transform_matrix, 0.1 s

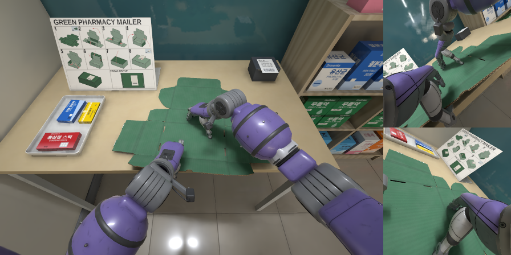R 552 29 16, 0 -1 -100, 67 74 0, 96, tips 15 -14 122, 21 106 124, 3 112 124, -12 107 121. L 383 82 37, 21 -1 -98, -98 6 -21, 29, tips 16 -16 107, 16 -77 108, 6 -43 74, -10 -40 66. Base. Head 7 53. Camera 142 9 546, 60 7 -79, 12 -99 0
right matrix: -0.738 0.674 -0.001 0.552 0.674 0.738 -0.005 0.029 -0.003 -0.005 -1.000 0.016; gripper: 0.096; thumb: 0.015 -0.014 0.122; index: 0.021 0.106 0.124; middle: 0.003 0.112 0.124; ring: -0.012 0.107 0.121
left matrix: -0.058 -0.976 0.212 0.383 -0.998 0.057 -0.013 0.082 0.001 -0.212 -0.977 0.037; gripper: 0.029; thumb: 0.016 -0.016 0.107; index: 0.016 -0.077 0.108; middle: 0.006 -0.043 0.074; ring: -0.010 -0.040 0.066
base: 0.000 0.000 0.000
head: 0.120 0.919

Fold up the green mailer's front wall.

right matrix: -0.740 0.673 -0.011 0.549 0.673 0.740 -0.009 0.026 0.002 -0.014 -1.000 0.004; gripper: 0.094; thumb: 0.015 -0.011 0.123; middle: 0.004 0.103 0.126
left matrix: -0.058 -0.979 0.197 0.388 -0.998 0.057 -0.011 0.082 0.000 -0.197 -0.980 0.040; gripper: 0.026; thumb: 0.015 -0.019 0.105; index: 0.015 -0.077 0.108; middle: 0.006 -0.044 0.075
